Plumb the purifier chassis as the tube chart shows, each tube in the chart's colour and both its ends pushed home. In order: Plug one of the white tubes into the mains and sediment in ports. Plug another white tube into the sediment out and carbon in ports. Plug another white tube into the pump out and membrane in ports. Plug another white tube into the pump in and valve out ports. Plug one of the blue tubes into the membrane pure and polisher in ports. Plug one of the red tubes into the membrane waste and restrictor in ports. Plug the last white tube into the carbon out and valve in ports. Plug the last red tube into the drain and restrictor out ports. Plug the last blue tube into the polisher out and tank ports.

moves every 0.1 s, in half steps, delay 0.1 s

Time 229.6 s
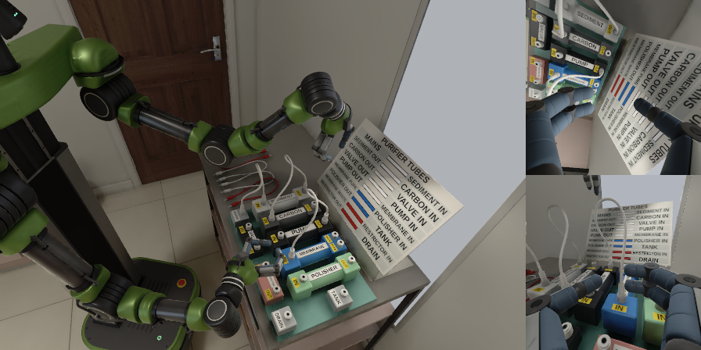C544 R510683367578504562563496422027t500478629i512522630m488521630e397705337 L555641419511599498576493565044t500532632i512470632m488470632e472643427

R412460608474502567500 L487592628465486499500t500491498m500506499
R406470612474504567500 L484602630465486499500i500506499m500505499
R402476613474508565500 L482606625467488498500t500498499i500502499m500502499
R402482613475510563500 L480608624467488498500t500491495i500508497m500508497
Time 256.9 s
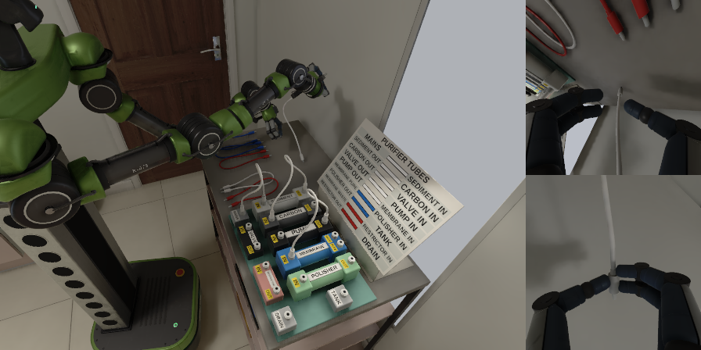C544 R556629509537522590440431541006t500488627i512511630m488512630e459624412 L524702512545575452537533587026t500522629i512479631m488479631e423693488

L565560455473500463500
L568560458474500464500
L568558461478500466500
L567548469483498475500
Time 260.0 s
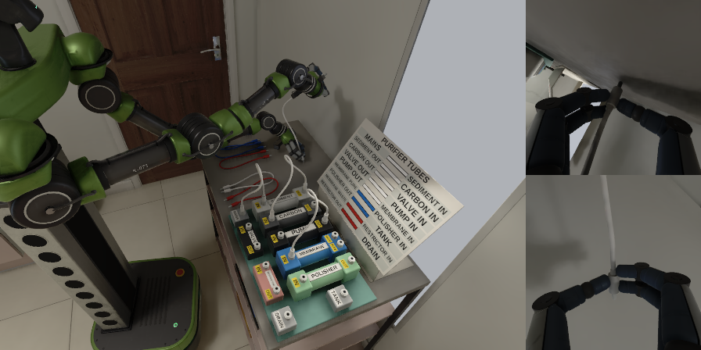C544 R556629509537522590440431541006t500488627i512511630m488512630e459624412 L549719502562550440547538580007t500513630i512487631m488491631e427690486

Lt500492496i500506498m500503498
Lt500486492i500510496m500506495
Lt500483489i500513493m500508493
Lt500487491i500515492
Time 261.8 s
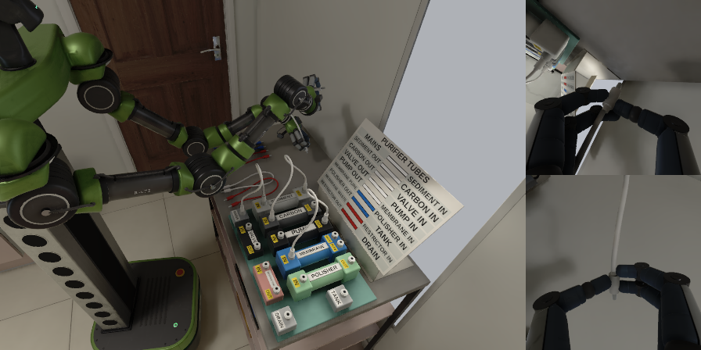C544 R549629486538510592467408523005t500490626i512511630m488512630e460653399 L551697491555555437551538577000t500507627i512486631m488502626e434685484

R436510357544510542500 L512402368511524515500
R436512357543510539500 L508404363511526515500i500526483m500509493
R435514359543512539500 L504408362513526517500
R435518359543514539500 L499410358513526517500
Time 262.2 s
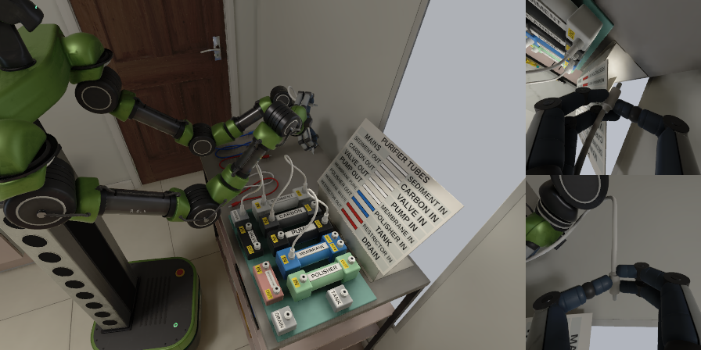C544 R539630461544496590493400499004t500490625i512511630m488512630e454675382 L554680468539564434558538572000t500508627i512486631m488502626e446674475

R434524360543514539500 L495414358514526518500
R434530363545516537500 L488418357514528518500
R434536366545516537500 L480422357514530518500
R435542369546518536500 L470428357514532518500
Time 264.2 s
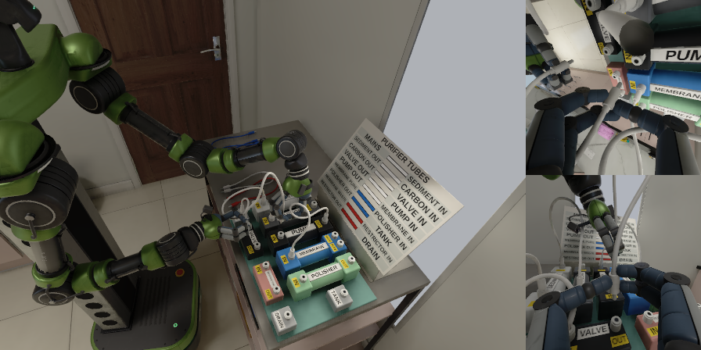C544 R491689385599492507505484401005t500490625i512511631m488512631e352704344 L518688386462575447590544497000t500507627i512486631m488503626e447671440

R471542482513512512500 L499542502
R481526489507508508500t500514491i500484490m500484490 L499528502
Rt500516489i500483489m500482489
R494504498502502501500
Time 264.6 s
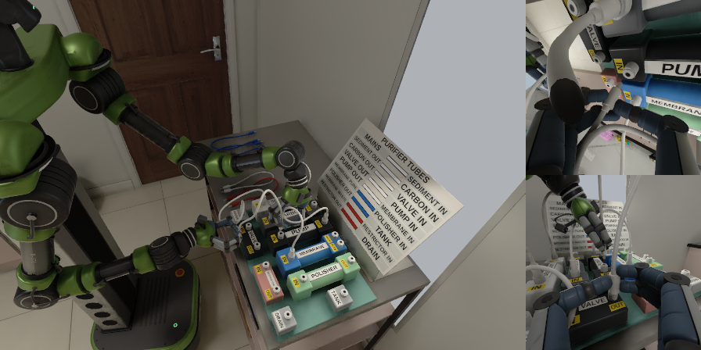C544 R487696382600499499499492400005t500490625i512511631m488512631e348702342 L519694386462575446590544497000t500507627i512486631m488503626e445673440

Rt500513492i500485491m500485491
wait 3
R499500502
R499500504 L498500503
R500500507 L496500505
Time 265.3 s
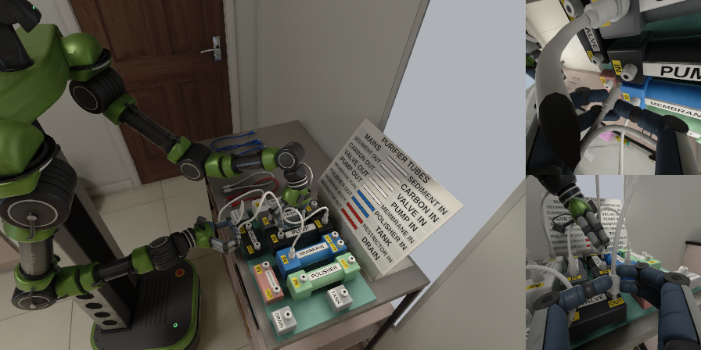C544 R487696381600499499499492400005t500490625i512511631m488512631e348702342 L519695386462575446590543497000t500507627i512486631m488503626e445673440

R500498507
hold
hold
hold
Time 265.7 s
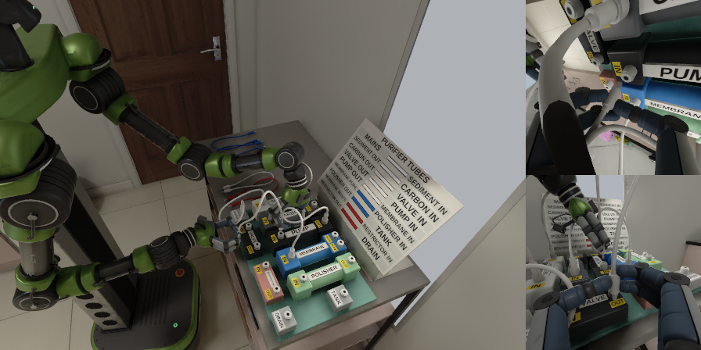C544 R487696382600499499499492400005t500490625i512511631m488512631e348702341 L518695386462575446590543497000t500507627i512486631m488503626e445673440

hold
L500504500501500498500
L500510500502500497500
L500514500
L500512500
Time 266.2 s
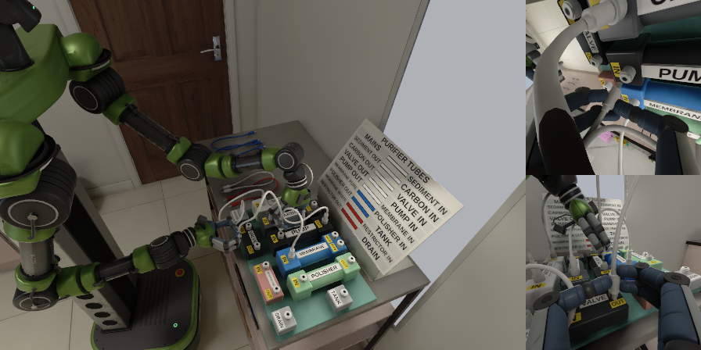C544 R487696382600499499499492400005t500490625i512511631m488512631e348702341 L519696386463576447591542498000t500507627i512486631m488503626e445674440

L499512502501500498500
L497514500
L497516500
L497514500
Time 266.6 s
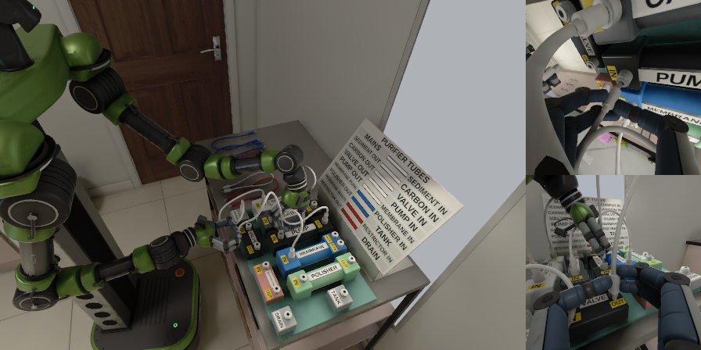C544 R487696382600499499499492400005t500490625i512511631m488512631e348702341 L519698386464577447591542498000t500507627i512486631m488503626e444674440

L497512500
R499500502
hold
L496508502
hold
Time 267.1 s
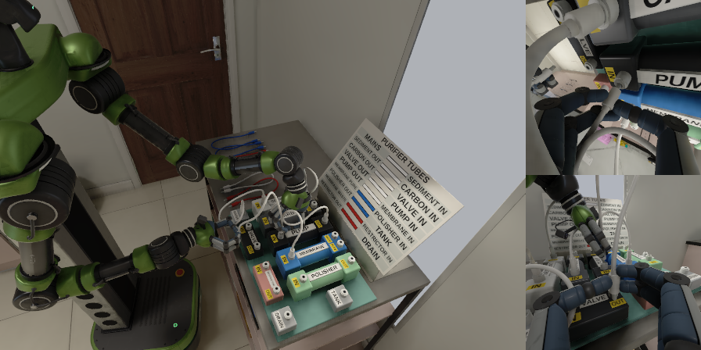C544 R487696382600499499499492400005t500490625i512511631m488512631e348702341 L519699386464577447591541498000t500507626i512486631m488503626e444675440

L496510502
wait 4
L496510502
hold
L496512502
hold
hold
hold
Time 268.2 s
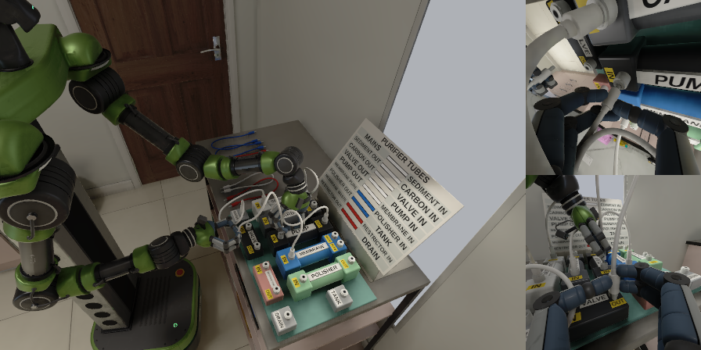C544 R487696382600499499499492400005t500490625i512511631m488512631e348702341 L519700386464577447591541498000t500507626i512485631m488503625e444675440

hold
hold
L496502502i500524486
L497498500t500485488i500521489m500504497
Lt500498497i500509495m500491502
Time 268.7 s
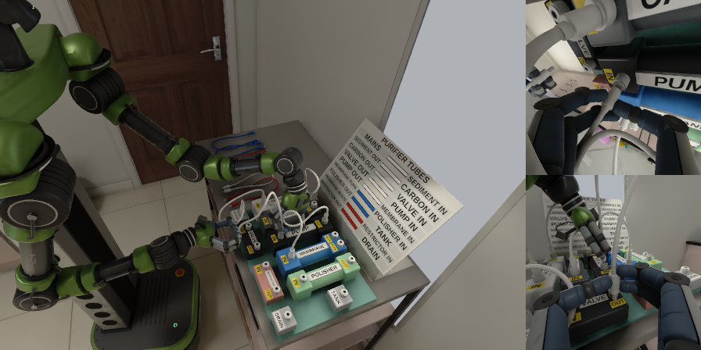C544 R487696382600499499499492400005t500490625i512511631m488512631e348702341 L519700386464577447591541498000t500507626i512485631m488503625e444675440

L497496500500500500500t500511502i500498499m500482504
L499494502505500496500t500513503i500495499m500480504
L499492502513500489500t500514504i500495500m500481504
L498484506524498478500t500506502i500496500m500486502
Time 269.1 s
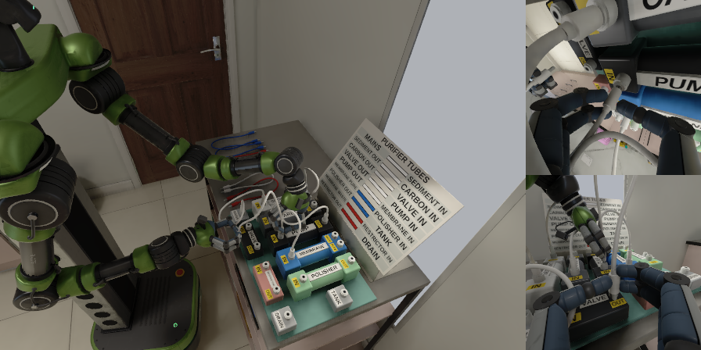C544 R487696382600499499499492400005t500490625i512511631m488512631e348702341 L519700386464578448591541498016t500517629i512482630m488485630e444675440

L497478508536498467500i500499500m500491501
L496472509550496455500t500499500
L493472510562496446500t500496498i500502499m500502499
L491476506568496441500t500492495i500506497m500509497
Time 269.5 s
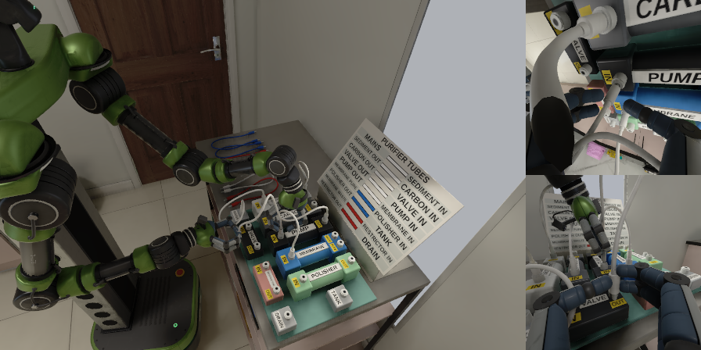C544 R487696382600499499499492400005t500490625i512511631m488512631e348702341 L519697388480592465597523506026t500521630i512480631m488474631e439678434

L492480504565496441500t500488493i500510496m500513496
L499486502551498453500t500490494m500511496
L507490500535498469500t500495499i500504499m500506499
L516492502t500511506i500492503m500495503
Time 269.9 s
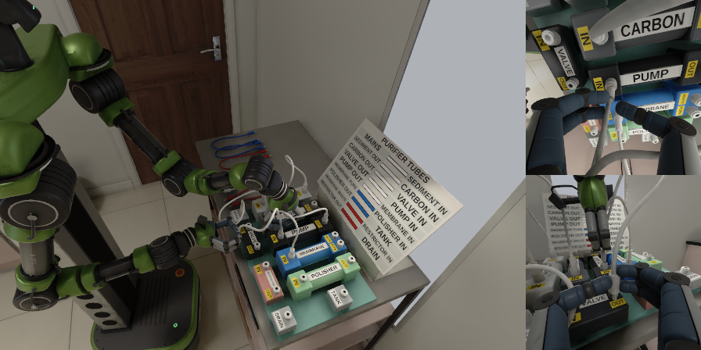C544 R487696382600499499499492400005t500490625i512511631m488512631e348702341 L519695389506600493599494511006t500510623i512489627m488486627e432682428

L523494502t500515508m500493504
L526496504t500515506i500493503m500493503
L524498505t500510503m500496502
L515502503
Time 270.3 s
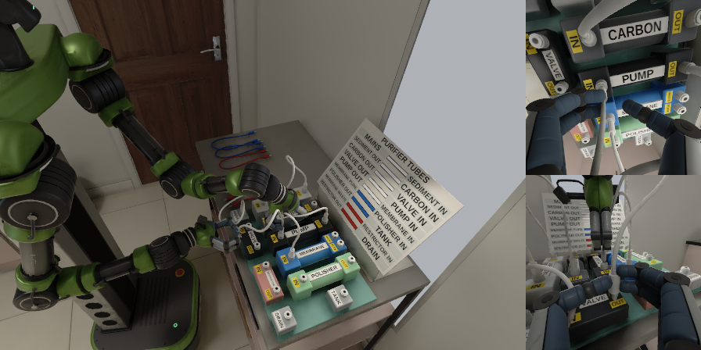C544 R487696382600499499499492400005t500490625i512511631m488512631e348702341 L523694389513599501599487511024t500522630i512482630m488480631e432681426

L508506503t500502501
L503510502t500499500m500502500
L500512503t500497499
L498520503t500496499m500503500
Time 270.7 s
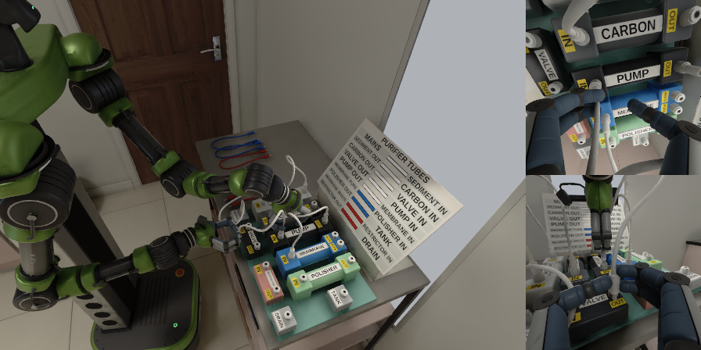C544 R487696382600499499499492400005t500490625i512511631m488512631e348702341 L525695390513599501599487510029t500526632i512481631m488478632e433680427

L498528503t500496499
L495536504t500497499m500502500
L495540504t500497499
L495546504
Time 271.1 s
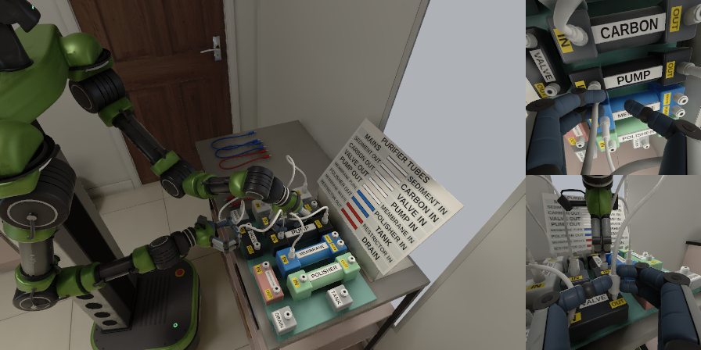C544 R487696382600499499499492400005t500490625i512511631m488512631e348702341 L525697390514599501598486510021t500522630i512484628m488484629e432681427

L496552505t500498499i500496504m500496503
Li500494505
L501548506i500492507m500493506
Li500490509m500491508
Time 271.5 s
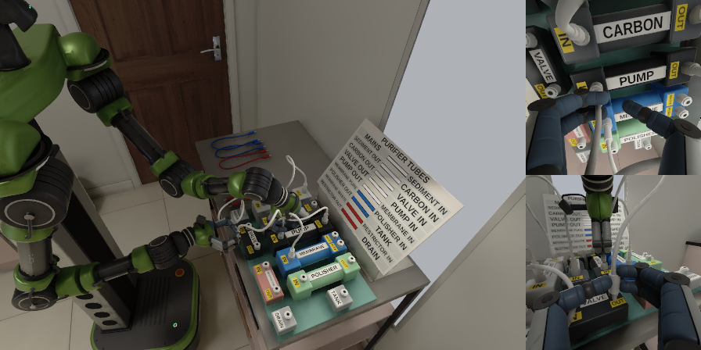C544 R486696382600499499499492400005t500490625i512511631m488512631e349702341 L524698390514599500599486510016t500519629i512487625m488486625e432681427

Li500489510m500490509
L501546506i500488511m500489510
Li500487512m500488510
Lt500501500i500486512m500487510
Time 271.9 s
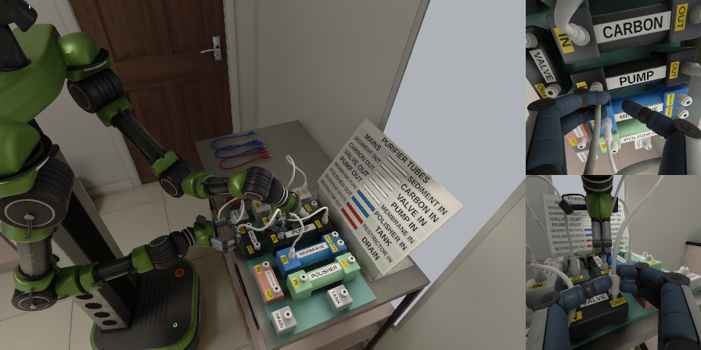C544 R486696382600499499499492400005t500490625i512511631m488512631e349702341 L524698390513599500599487510017t500519629i512486626m488485627e433681427

Li500485512m500486510
Li500485510m500487509
L498540506m500487508
L498542506i500485509m500487508
L496548505i500485509m500486508
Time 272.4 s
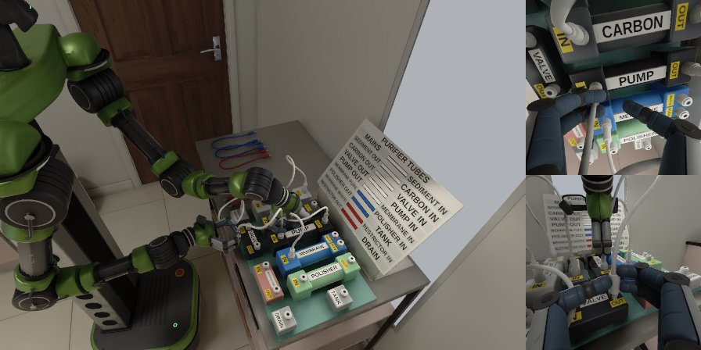C544 R487696382600499499499492400005t500490625i512511631m488512631e349702341 L525698389513599500599487511021t500520629i512482630m488482631e433681427

L495550506
hold
Li500485508
Li500484509
Lm500486508
hold
Lt500500501
L496542505t500509501i500474507m500476506
L496526505t500520505i500461508m500463507
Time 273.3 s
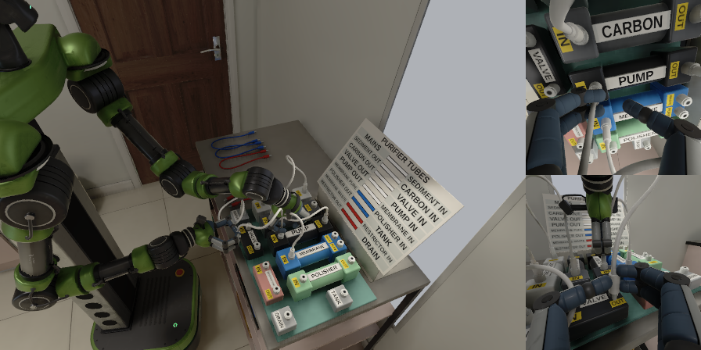C544 R487696382600499499499492400005t500490625i512511631m488512631e349702341 L525698389513599500599487511023t500522630i512481630m488481631e433681427

L496514502500500500500t500532515i500447514m500447514
L490504500t500536513i500448511m500448511
L478508499t500527508m500454506
L465518497t500513502i500453497m500452497
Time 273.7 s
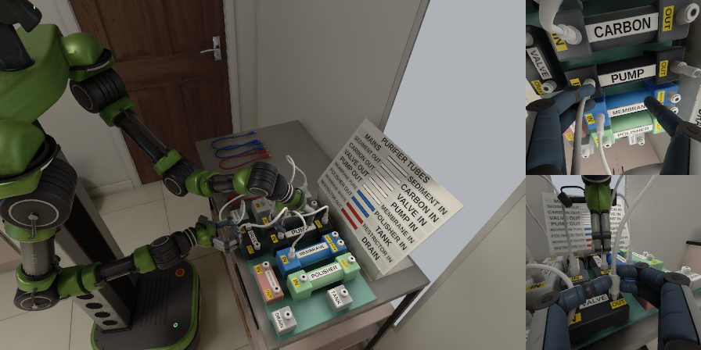C544 R488697383600499499499492400005t500490625i512511631m488512631e349702341 L528695390513599499598487512079t500561645i512465645m488465645e435678427

L456516495t500503502i500454495m500453495
L449512495t500497501i500452493m500451493
L447506498t500494501i500450492m500449491
L449504502502502504500t500493500i500449490m500447489
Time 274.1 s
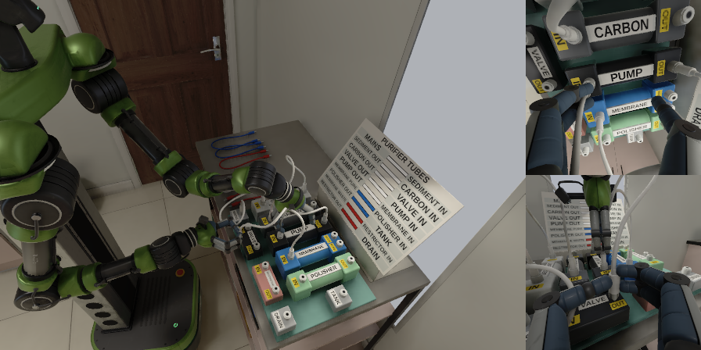C544 R487696382600499499499492400005t500490625i512511631m488512631e348702341 L523696390512599500599488511110t500562646i512434645m488435646e432681427

R499498502 L478482514t500493500i500500499m500499498
R509500501501500498500 L494474518t500493500i500524506m500524506
R516502502 L500474524t500494500i500527507m500528507
R519502501502500497500 L498470526t500496499i500518503m500518503
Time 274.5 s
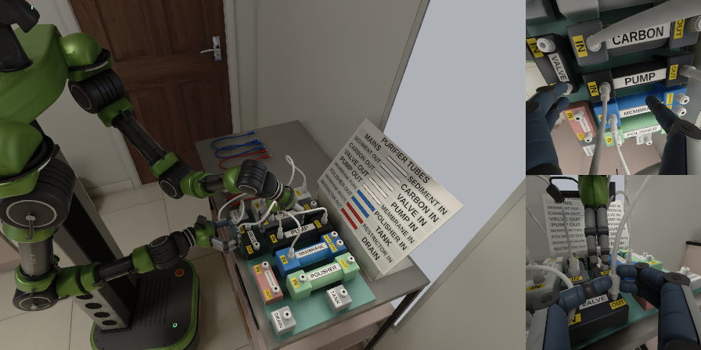C544 R488696382600499499499493400005t500490625i512511631m488512631e349703342 L520693392512599500599488511096t500553646i512440646m488440645e431682428

R520500503502500494500 L497464525t500497499m500509501
R526500504502500494500 L498458523
R532500504503500492500 L500452517
R535500503505500494500 L501446513t500501500
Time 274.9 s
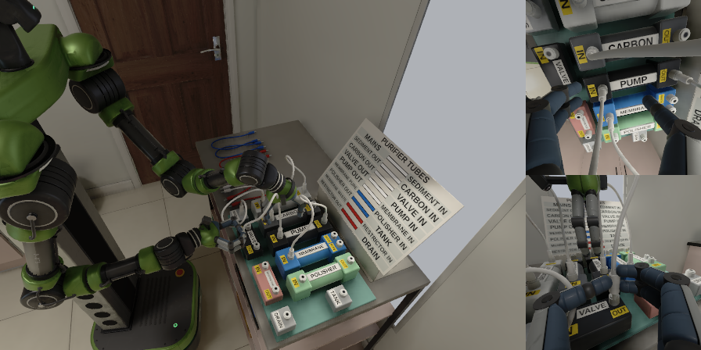C544 R492696382600496499499494400005t500490625i512511631m488512631e353704343 L520687395513599500599488511085t500550645i512448646m488448646e433681428

R536500501505500494500 L501428506t500502500
R533502502505500494500 L498402503
R528502503 L497372500498500496500
R523504502502498494500 L496348502495500489500
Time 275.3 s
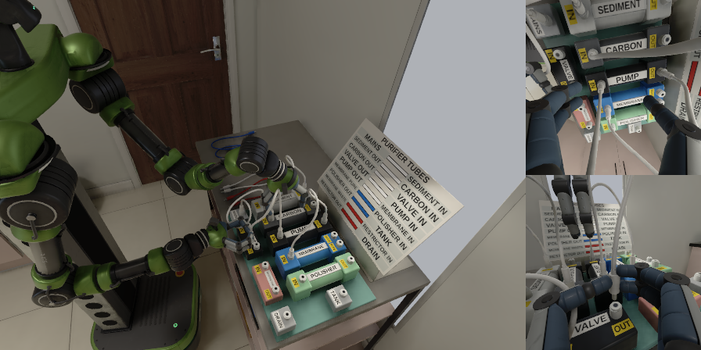C544 R498697383600493499498497400005t500490625i512511631m488512631e358706346 L521673396513599500599487511086t500552645i512449646m488448646e438675426

R519504501 L496342502493502480500
R515506503501500496500 L495350504488502469500
R510508503 L492372504484502464500
R505510504501500498500 L492394504483502463500
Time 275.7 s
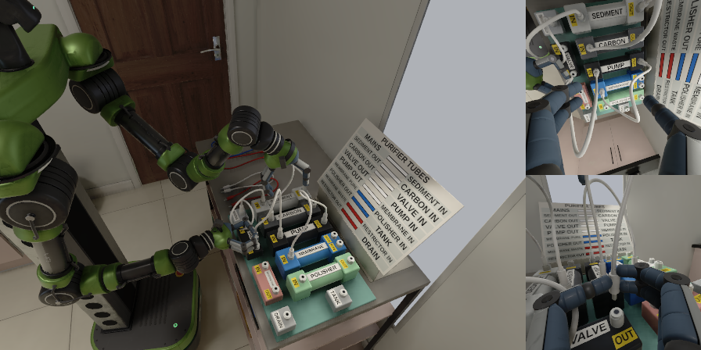C544 R501697383600490499499497400005t500490625i512511631m488512631e361707347 L521650396526596494596474511086t500552645i512449646m488448646e442668423

R500512503 L492418504485502467500
R499510502 L495442504487502473500
R497508500 L495462504491502481500
L498480503495500489500
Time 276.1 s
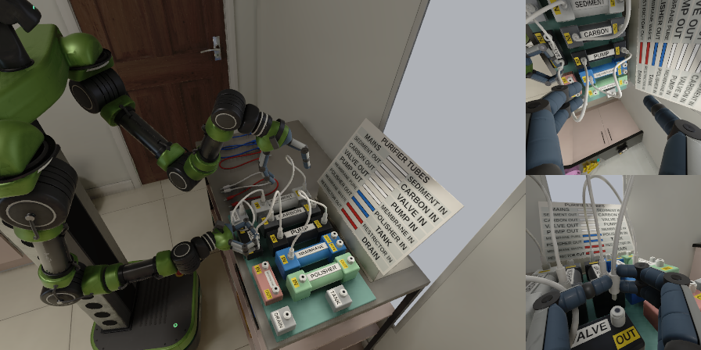C544 R501699383600490499499498400005t500490625i512511631m488512631e361707347 L521639396541590487591460512086t500552645i512449646m488449646e442668423

L498490503
hold
hold
hold
R499500502495500504500
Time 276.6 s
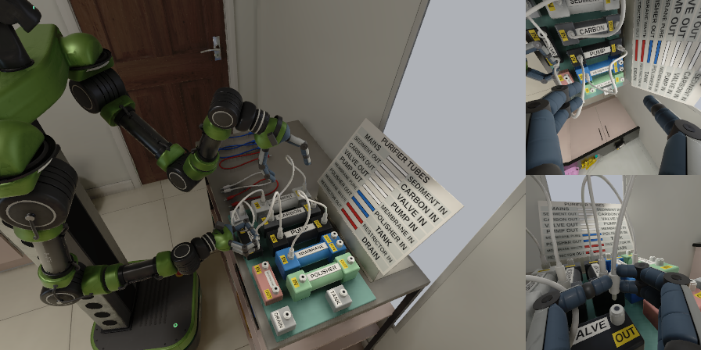C544 R501699383600490499499498400005t500490625i512511631m488512631e361707347 L521638396543589486590459513086t500552645i512449646m488448646e441669423

R496500502489500512500
R496506499487500515500
R496514499
R496518499
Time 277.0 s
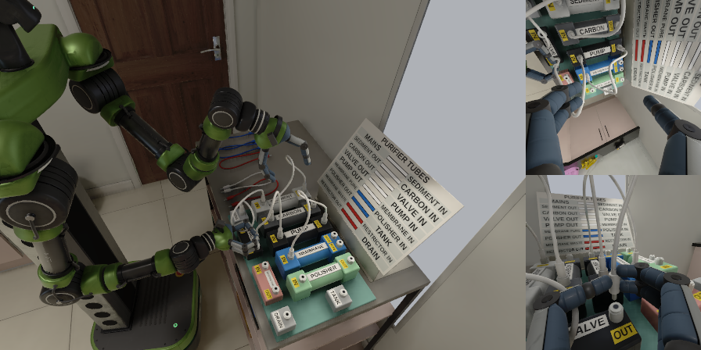C544 R501701383600496500500492400005t500490625i512511631m488512631e361707347 L521638396543589486590459513086t500552645i512449646m488448646e441669423

hold
R499506502
R499504502
R499504502
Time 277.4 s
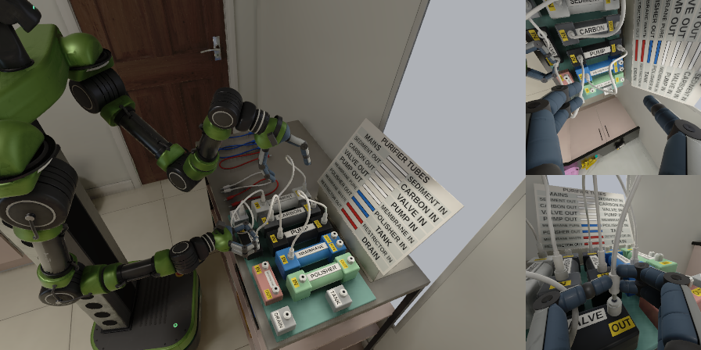C544 R501702383600497500500492400005t500490625i512511631m488512631e360707347 L521638396543589486590459513086t500552645i512449646m488448646e441669423

R499506502
R497506500
R497506500
hold
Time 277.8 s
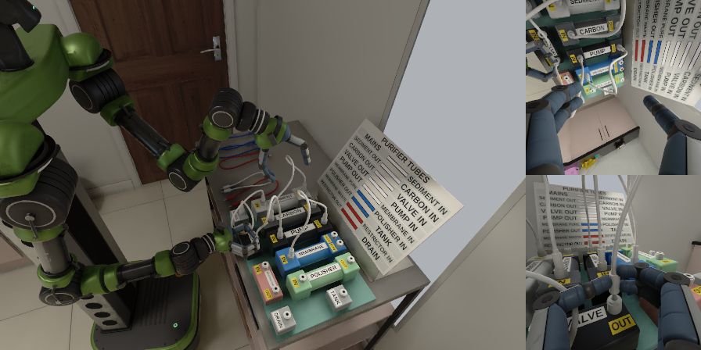C544 R501703383600497500500492400005t500490625i512511631m488512631e360707347 L521638396543589486590459513086t500552645i512449646m488448646e441669423

R499502502t500514491i500484490m500484490
Rt500516489i500483489m500482489
Rt500518486i500481487m500481487
Rt500519485i500480486m500480486
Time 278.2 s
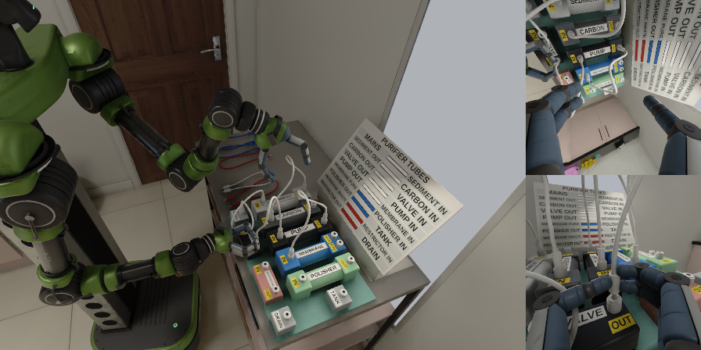C544 R501704383600497500500492400004t500490625i512511631m488512631e360707347 L521638396543589486590459513086t500552645i512449646m488448646e441669423

Rt500519486
hold
R497504500
R497512500
R497518500
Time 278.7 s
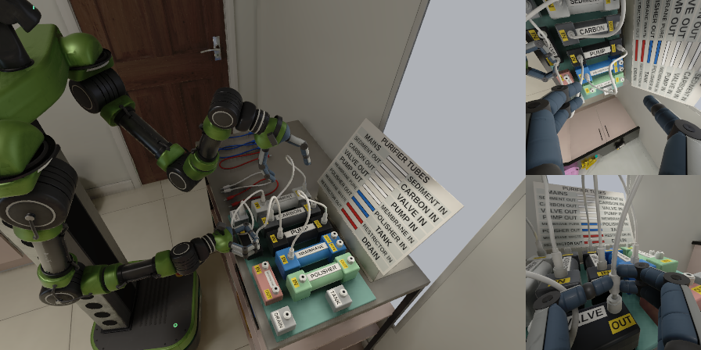C544 R501704383600497500500492400004t500491624i512512631m488512631e361707347 L521638396543589486590459513086t500552645i512449646m488448646e441669423

R497522500
R497524500
R497524500
R497530500
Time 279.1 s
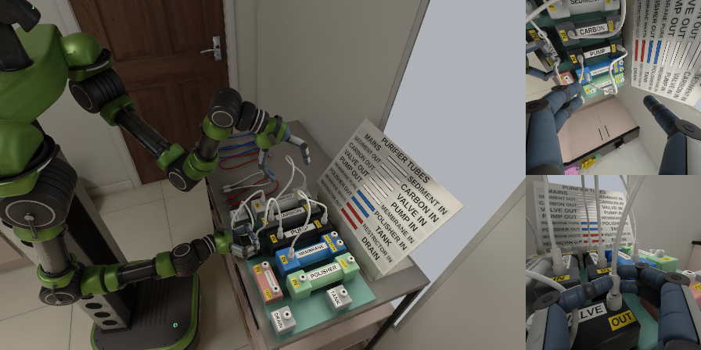C544 R501705383600496500499492400004t500491624i512512631m488512631e361707347 L521638396543589486590459513086t500552645i512449646m488448646e441669423

R498534499
R498536499
hold
hold
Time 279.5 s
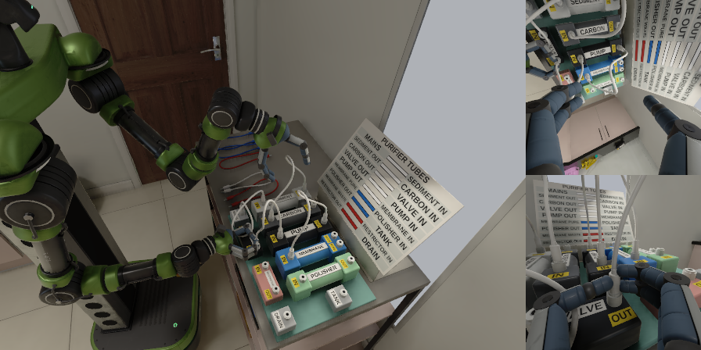C544 R501707383600496500499492400004t500491624i512512631m488512631e361707347 L520638396543589486590459513086t500552645i512449646m488449646e441669424

hold
hold
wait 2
R494520501t500517488i500480487m500480487
R494510501499500502500t500510493i500487491m500487491
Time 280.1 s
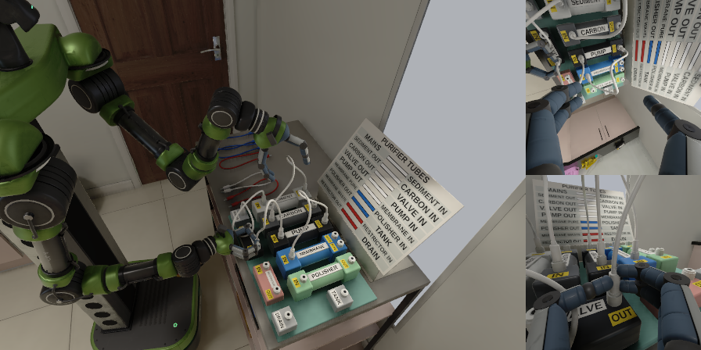C544 R501707383600496500499491400004t500491624i512512631m488512631e361707347 L520638396543589486590459513086t500552645i512449646m488448646e441669424

R496504502500500500500t500497501i500500497m500500497
R496498502t500488505i500509499m500508499
Rt500487505i500510499m500509499
R493492502t500488505i500509500m500508501
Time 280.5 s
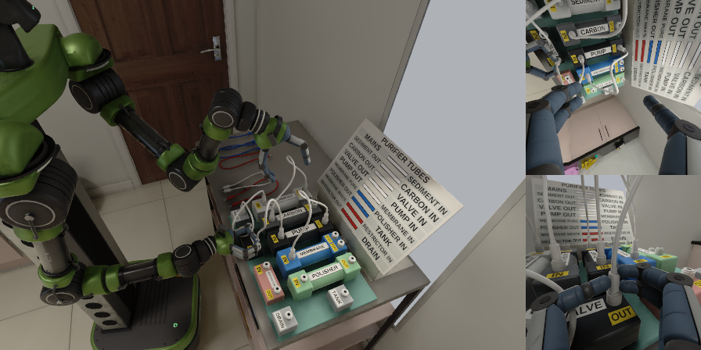C544 R501707382600497499499491400015t500484627i512517630m488516630e361707347 L521638396543589486590459513086t500552645i512449646m488448646e442669423

R476490502t500492503i500503501m500504501
R456490503t500495501m500501500
R433484503i500499500
R422478502t500499500
